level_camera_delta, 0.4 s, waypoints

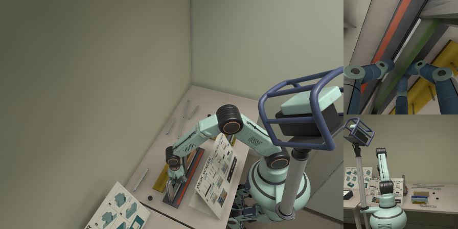R -55 1187 610, 5 100 -3, -89 6 45, 16, tips 0 -20 146, 11 9 145, -11 9 144. Base. Camera 1266, -6 72 69, 100 8 0

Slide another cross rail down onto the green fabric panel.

R500500500500500500524t500492500i513505502m487505502
